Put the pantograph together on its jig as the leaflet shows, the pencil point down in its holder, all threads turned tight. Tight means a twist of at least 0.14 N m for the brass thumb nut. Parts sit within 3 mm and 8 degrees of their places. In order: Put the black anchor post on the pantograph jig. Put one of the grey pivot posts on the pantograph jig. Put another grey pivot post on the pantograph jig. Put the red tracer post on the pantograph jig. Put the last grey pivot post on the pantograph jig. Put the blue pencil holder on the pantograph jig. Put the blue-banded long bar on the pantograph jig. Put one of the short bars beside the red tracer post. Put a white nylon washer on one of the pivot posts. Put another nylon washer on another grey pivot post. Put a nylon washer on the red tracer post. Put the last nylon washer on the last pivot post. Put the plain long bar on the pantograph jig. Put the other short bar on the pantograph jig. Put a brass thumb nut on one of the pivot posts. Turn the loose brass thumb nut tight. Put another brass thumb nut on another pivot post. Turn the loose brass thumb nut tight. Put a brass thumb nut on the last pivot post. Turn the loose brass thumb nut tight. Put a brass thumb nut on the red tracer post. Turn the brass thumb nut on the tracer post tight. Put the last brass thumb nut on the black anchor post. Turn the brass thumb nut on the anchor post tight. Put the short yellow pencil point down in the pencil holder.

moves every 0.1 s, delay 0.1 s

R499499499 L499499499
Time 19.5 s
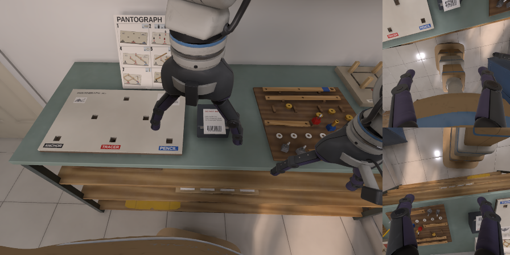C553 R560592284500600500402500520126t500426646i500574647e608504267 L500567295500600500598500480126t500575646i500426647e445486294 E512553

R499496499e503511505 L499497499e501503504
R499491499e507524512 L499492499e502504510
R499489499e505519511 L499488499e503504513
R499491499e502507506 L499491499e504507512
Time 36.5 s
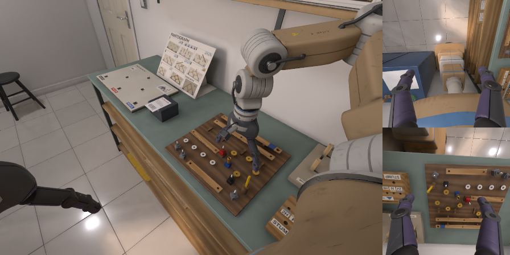C542 R532612341500600500433500574126t500426646i500573647e582526336 L446572268500600500576500565126t500575646i500426647e410497228 E460542

R501503499501469500500t500511500i500489500
R501504499501460500500t500508499i500490499
R501505499500454499500t500506500i500489500
R501505500500452499500t500505500i500489500e497500502
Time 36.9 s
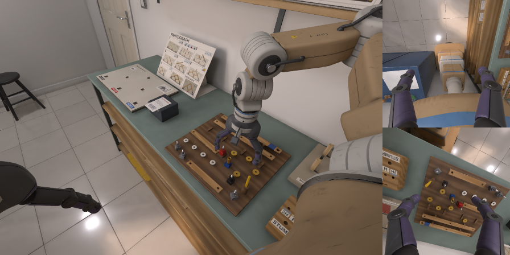C542 R533614341500600500406500533100t500441646i500558647e582528337 L446572268500600500576500565126t500575646i500426647e410497228 E460542

R501505500500451500500t500506500i500488500e499500501
R501505499500450500500t500507500i500489500
R502506499500451500500t500508500i500489500
R501505499500451500500t500508500i500488500e499502501
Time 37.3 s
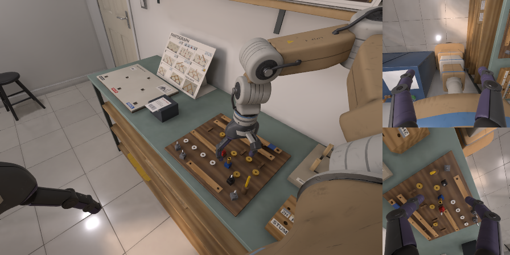C542 R533617342501600500407500464079t500448646i500544647e582529337 L446572268500600500576500565126t500575646i500426647e410497228 E460542

R501505499500450500500t500508500i500488500e499501501
R501505499501450500500t500508500i500488500e499501501
R502505499500452500500t500508500i500494500e499501501
R502505499500451500500t500511500i500494500e499500500
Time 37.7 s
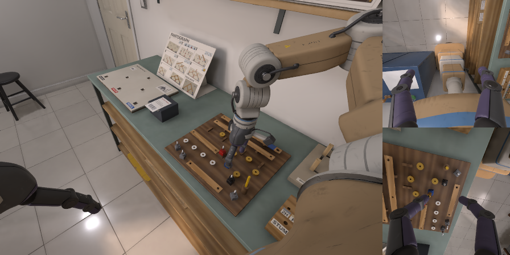C542 R534620342500600500453500412055t500459646i500530647e581529337 L446572268500600500576500565126t500575646i500426647e410497228 E460542

R501506500500450500500t500512500i500495500e500505501
R501505500500451500500i500499500
R502505500500453500500t500507498i500486496
R502505499501456500500t500504500i500499500
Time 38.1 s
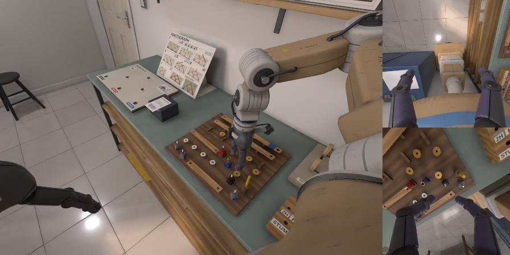C542 R534623343501600499523499403038t500471646i500526647e582531337 L446572268500600500576500565126t500575646i500426647e410497228 E460542

R501503499501465500500t500507498i500490497
R500501498500476500500t500501501i500505502
R500500498500487500500i500505501
hold
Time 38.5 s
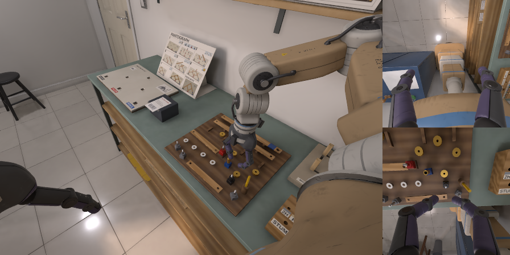C542 R535625343501600500563500422028t500476645i500521646e582532338 L446572268500600500576500565126t500575646i500426647e410497228 E460542

hold
Ri500501500
hold
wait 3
R500507499
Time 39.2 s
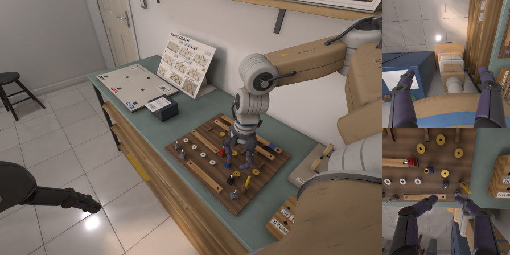C542 R535625343501600500564500423034t500475646i500525647e582532337 L446572268500600500576500565126t500575646i500426647e410497228 E460542

R500517499e498512503
R500528499e495519505
R500534499e495523505
R500530499e495520503 Le501501501
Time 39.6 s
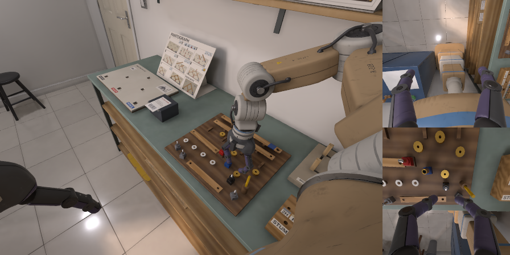C542 R535635343501600500564499423034t500475646i500525647e579539339 L446573268500600500576500565126t500575646i500426647e410497228 E460542

R500521499
R500509499
hold
hold
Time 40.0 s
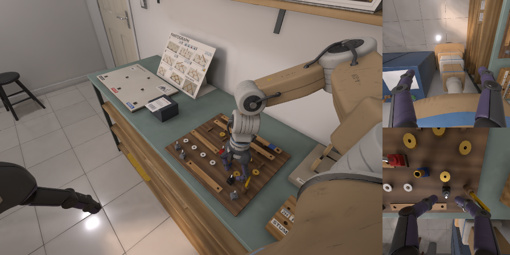C542 R535642343501600500564500423034t500475646i500525647e579542339 L446572268500600500576500565126t500575646i500426647e410497228 E460542

hold
R498498497503500497500t500501500
R497498496506500493500t500506498i500492498
R496499496508499491500t500503500i500497500
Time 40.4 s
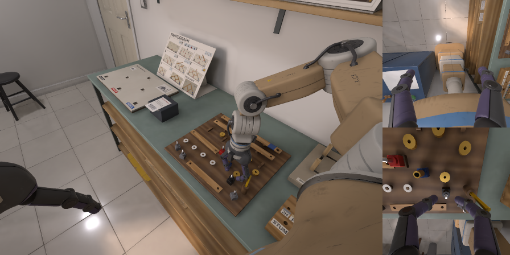C542 R534642343504600503564500423033t500475646i500525646e574542341 L446572268500600500576500565126t500575646i500426647e410497228 E460542

R497499497507499492500t500507498i500490497
R498498498505500495500t500499500i500500501
R500498498t500498501i500502501
hold
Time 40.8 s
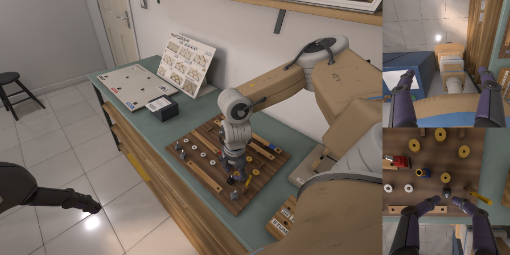C542 R534642343512599511565501424022t500480645i500519645e567542343 L447572268500600500576500565126t500575646i500426647e410497228 E460542

hold
R500506498500500499500
R500514498
R500517499
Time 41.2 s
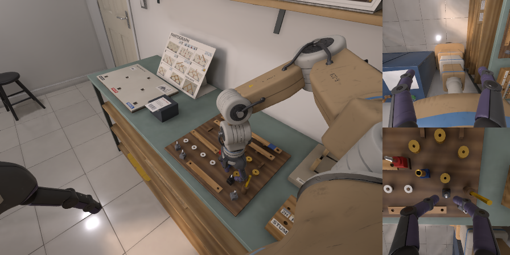C542 R534645342513599511564500424027t500477646i500521646e566544343 L447572268500600500576500565126t500575646i500426647e410497228 E460542

R500516499
R501513498
R500510498
R500505499
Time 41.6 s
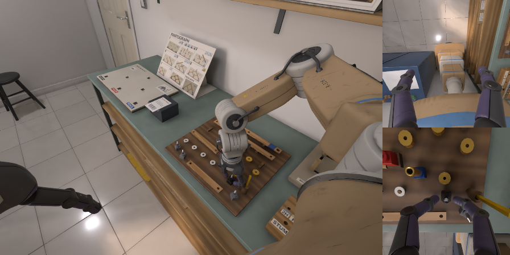C542 R534651342514598511564500424027t500477646i500521646e564548343 L447572268500600500576500565126t500575646i500426647e410497228 E460542

hold
hold
Rt500506500i500495500
hold
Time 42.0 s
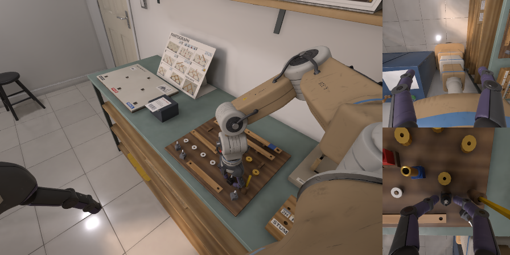C542 R534653342513598511565500424025t500479646i500521646e564548343 L447572268500600500576500565126t500575646i500426647e410497228 E460542

Rt500506500
Rt500501500
Rt500504498i500495498
Rt500508497i500489496
Rt500511496i500485494
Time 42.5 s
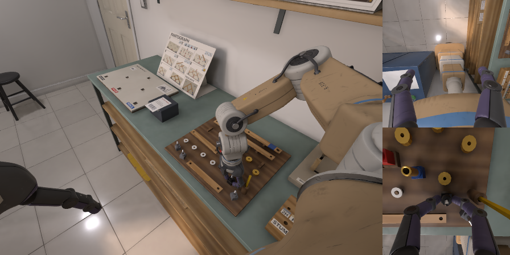C542 R534653342513598511565500424018t500483646i500518646e564548343 L447572268500600500576500565126t500575646i500426647e410497228 E460542

Rt500510496
hold
Ri500485495
hold
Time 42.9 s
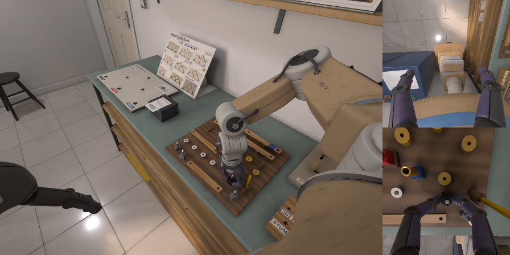C542 R534653342513598511565500424016t500484646i500517646e564548343 L447572268500600500576500565126t500575646i500426647e410497228 E460542

R500497498
R500489498
R500478499
R499463499
R498451499e506473500
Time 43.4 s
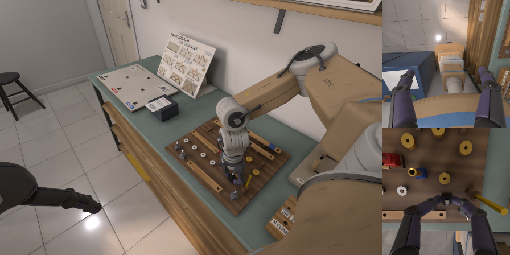C542 R534644342513599511565500424016t500484646i500517646e567544343 L447572268500600500576500565126t500575646i500426647e410497228 E460542

R493445504e502467499
R485448512e489466499
R470468523499500498500e470475503
R456486535
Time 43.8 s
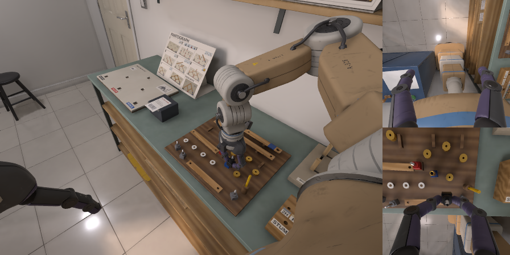C542 R527625348513598511565500424016t500484646i500517646e563531343 L446571268500600500576500565126t500575646i500426647e410497228 E460542

R450497540
R449498540500499499500
R451498538
R454498535
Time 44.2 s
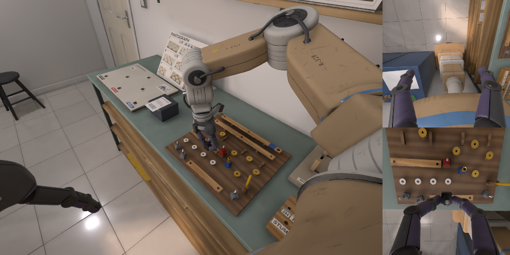C542 R507625364515598509565497424016t500484646i500517646e541531343 L447571267500600500576500565126t500575646i500426647e411496228 E460542

R465498527
R476499519502499500500
R488499510
hold
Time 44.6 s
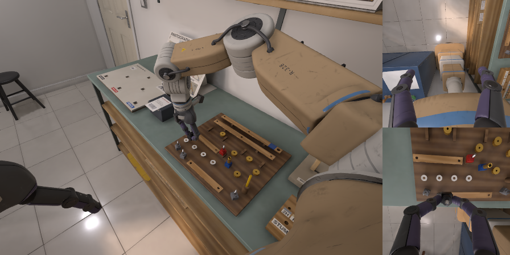C542 R496625373516598510565497424016t500484646i500517646e527534340 L447571267500600500576500565126t500575646i500426647e411496228 E460542

hold
hold
hold
B501500500
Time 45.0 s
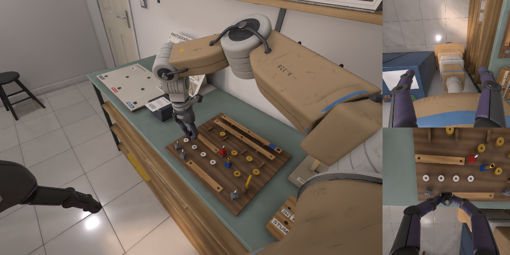C542 R496625374515598511566498425016t500484646i500517646e527533340 L447571267500600500576500565126t500575646i500426647e411496228 E460542

B503500500
B505500500
B507500500
B510500500
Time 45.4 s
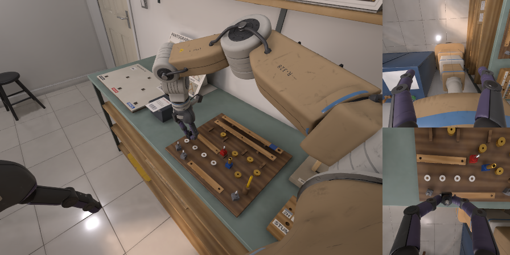C542 R496625374515598511566498425016t500484646i500517646e527534340 L447571268500600500576500565126t500575646i500426647e411497228 E460542

B512500500
B514500500
B516500500
B518500500
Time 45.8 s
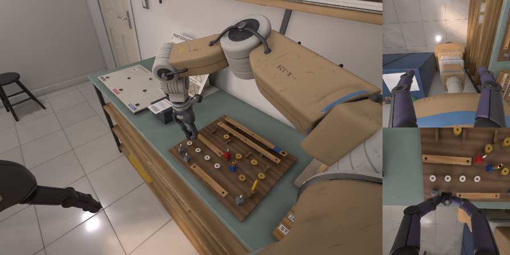C542 R496625374515598511566498425016t500484646i500517646e527534340 L447571268500600500576500565126t500575646i500426647e411497228 E460542

B520500500
B522500500
B524500500
B526500499
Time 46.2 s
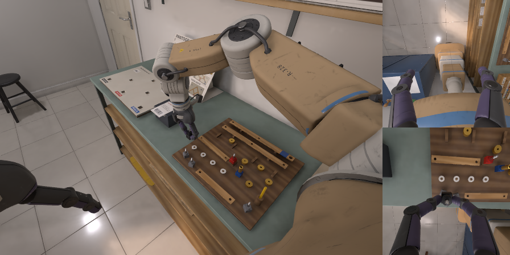C542 R496625374515598511566498425016t500484646i500517646e526534340 L447571268500600500576500565126t500575646i500426647e411497228 E460542

B528500499
B530500500
B532500500
B533500500
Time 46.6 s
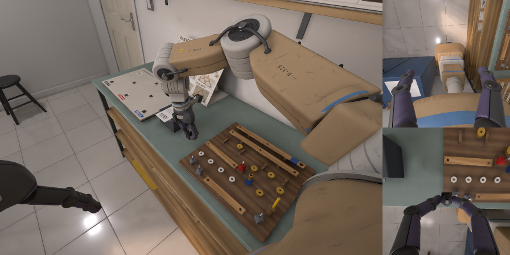C542 R496625374515598511566498425016t500484646i500517646e527534340 L447571268500600500576500565126t500575646i500426647e411497228 E460542

B535500500
B536500500
B538500500
B539500500
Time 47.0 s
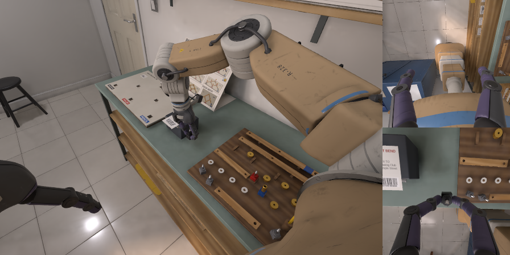C542 R496625374515598511566498425016t500484646i500517646e527534340 L447571268500600500576500565126t500575646i500426647e411497228 E460542

B540500500
B542500500
B543500500
B544500499
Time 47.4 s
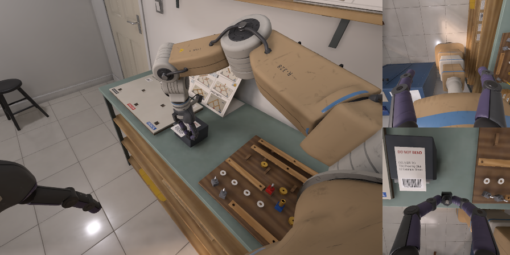C542 R496625374515598511566498425016t500484646i500517646e527534340 L447571268500600500576500565126t500575646i500426647e411497228 E460542

B544500499
B545500500
B546500500
B546500500
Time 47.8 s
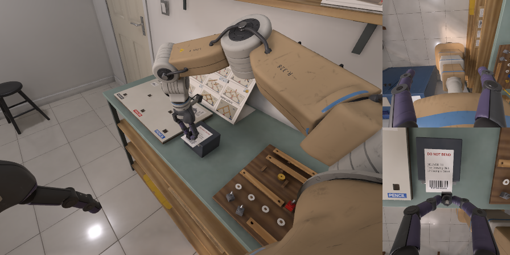C542 R496625374515598511566498425016t500484646i500517646e527533340 L447571267500600500576500565126t500575646i500426647e411496228 E460542

B547500500
B548500500
B549500500
B549500500
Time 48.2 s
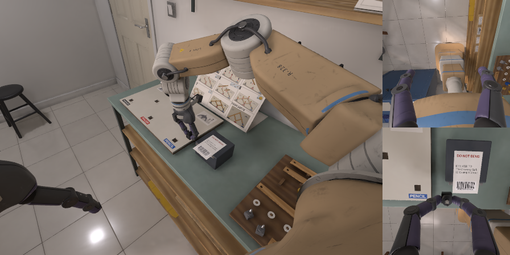C542 R496625374515598511566498425016t500484646i500517646e527533340 L447571268500600500576500565126t500575646i500426647e411496228 E460542

B548500500
B549500499
B550500499
B548500500
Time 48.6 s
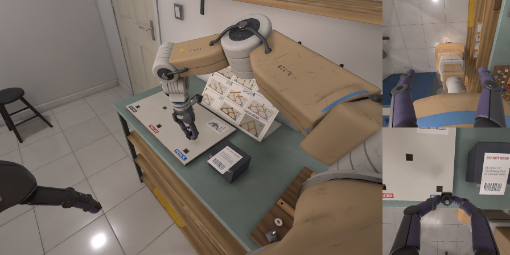C542 R496625374515598511566498425016t500484646i500517646e527533340 L447571267500600500576500565126t500575646i500426647e411496228 E460542

B549500500
B548500500
B547500500
B548500500
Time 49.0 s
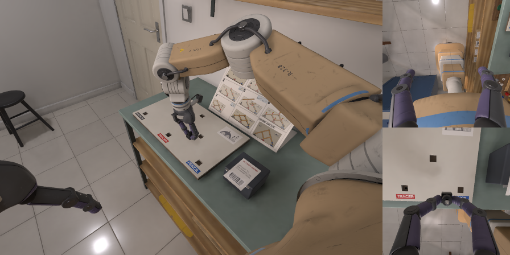C542 R496625374515598511566498425016t500484646i500517646e527533340 L447571267500600500576500565126t500575646i500426647e411496228 E460542

B546500500
B545500500
B544500499
Rt500509497i500484494 B544500499
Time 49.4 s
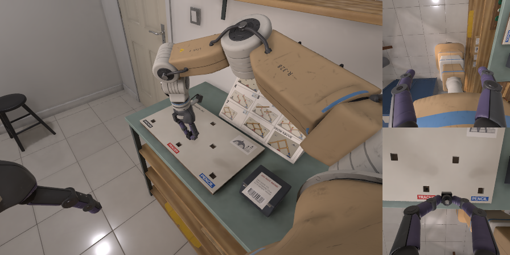C542 R496625374515598511566498425016t500484646i500517646e527533340 L447571267500600500576500565126t500575646i500426647e411496227 E460542

B544500500
B541500500
B541500500
B540500500
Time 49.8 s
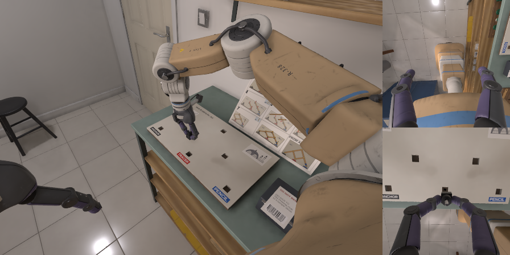C542 R496625374515598511566498425016t500483646i500517646e527533340 L447571267500600500576500565126t500575646i500426647e411496228 E460542

B538500500
B537500500
B535500500
B534500500
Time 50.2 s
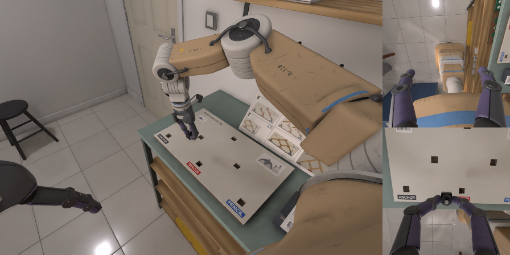C542 R496625374515598511566498425016t500483646i500517646e527533340 L447571267500600500576500565126t500575646i500426647e411496228 E460542

B532500500
B530500500
B528500500
B526500499
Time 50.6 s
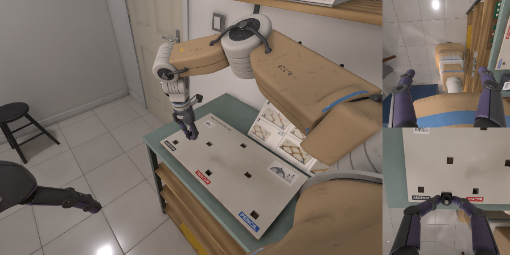C542 R496625374515598511566498425016t500483646i500517646e527533340 L447571267500600500576500565126t500575646i500426647e411496228 E460542

B524500499
B523500500
B521500500
B519500500
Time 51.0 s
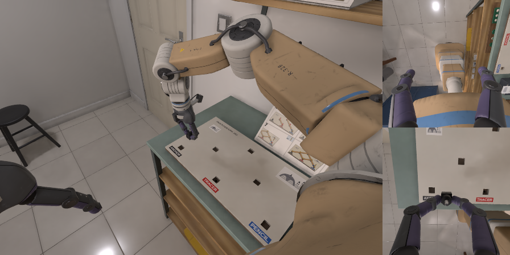C542 R496625374515598511566498425016t500483646i500517646e527533340 L447571267500600500576500565126t500575646i500426647e411496228 E460542

B516500500
B514500500
B512500500
B510500500
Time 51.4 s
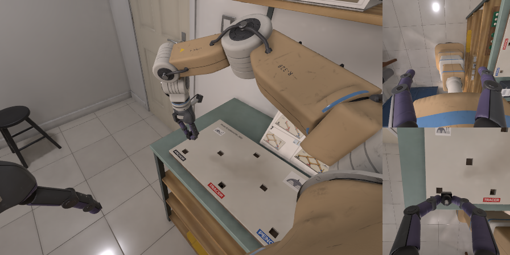C542 R496625374515598511566498425016t500483646i500517646e527533340 L447571267500600500576500565126t500575646i500426647e411496228 E460542

B508500500
B506500500
B503500500
hold
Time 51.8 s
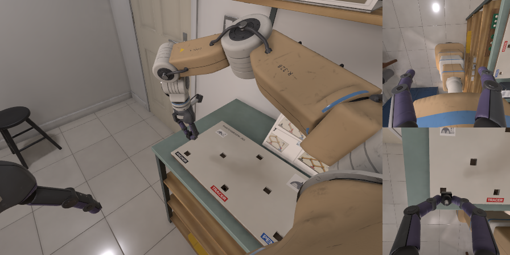C542 R496625374515598511566498425016t500483646i500517646e527533340 L447571267500600500576500565126t500575646i500426647e411496227 E460542

hold
hold
hold
R500500498
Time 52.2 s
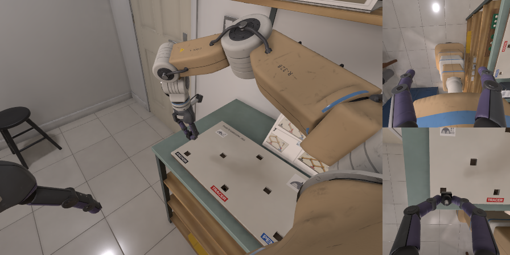C542 R496625374515598511566498425016t500483646i500517646e527533340 L447571267500600500576500565126t500575646i500426647e411496228 E460542

R499509498502500500500
R497521498504500500500
R496536498507500499500
R495543498509500499500
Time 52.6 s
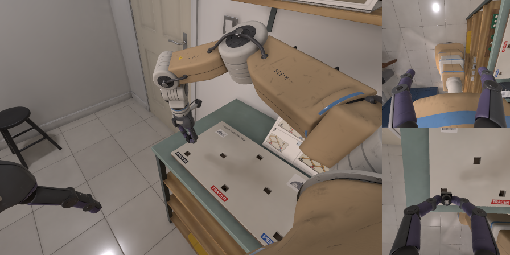C542 R495634374516597516566501425016t500483646i500517646e525539340 L447571267500600500576500565126t500575646i500426647e411496228 E460542

R495539498508500500500
R496528497506499500500
R499513498
R500503498
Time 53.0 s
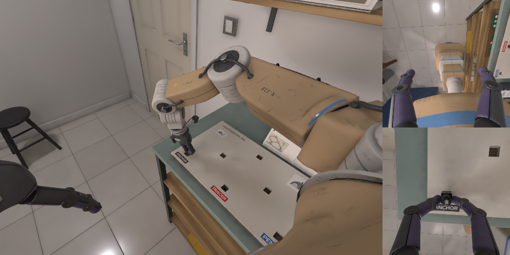C542 R493646374517596524566507425016t500483646i500517646e521548338 L447571267500600500576500565126t500575646i500426647e411496228 E460542

hold
hold
R500501498500500503500
R500504499500501504500
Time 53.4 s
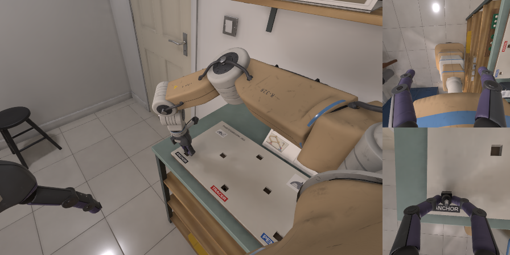C542 R493647374515596524566508425016t500483646i500517646e523548339 L447571267500600500576500565126t500575646i500426647e411496228 E460542

R501504499500501503500
R501502499500500501500e501509500
R500500497
R500499495
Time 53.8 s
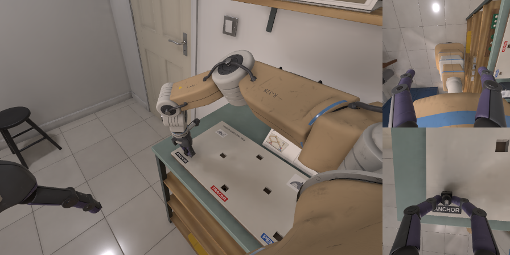C542 R493649374513596523565509425016t500483646i500517646e524550339 L447571267500600500576500565126t500575646i500426647e411496228 E460542

hold
R500498497499500500500
R501500498496500500500
R501501500493500501500
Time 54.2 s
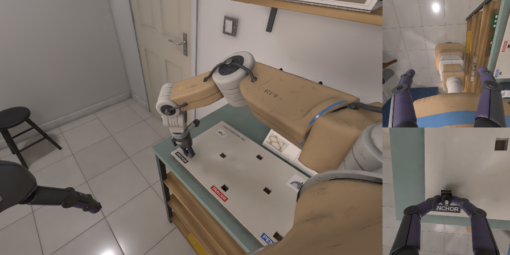C542 R493649373513597521565508425016t500483646i500516646e524550339 L447571267500600500576500565126t500575646i500426647e411496228 E460542

R500502501491500501500
R500503502491500501500
hold
hold
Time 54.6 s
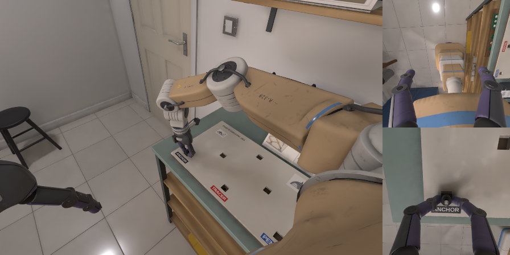C542 R493650374512599510565500424016t500484646i500517646e521553337 L447571268500600500576500565126t500575646i500426647e411497228 E460542

hold
Rt500507498i500489496
Rt500502499i500496499
Rt500499500i500501500
Rt500497500i500503500
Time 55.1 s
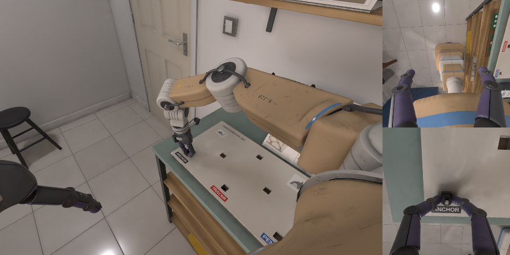C542 R493650374511599510565500424018t500483646i500518646e521553337 L447571268500600500576500565126t500575646i500426647e411497228 E460542

Rt500495500i500505500
Rt500491500i500508500
Rt500490500i500509500
Rt500491501i500508501
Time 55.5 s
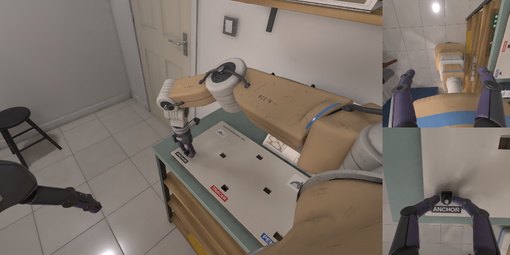C542 R493651374511599510565500424031t500475645i500523646e521553337 L447571268500600500576500565126t500575646i500426647e411496228 E460542

R501497498i500507501
R501489498i500504501
R501477498500500500500t500504499i500495499
R502460498t500509498i500487497
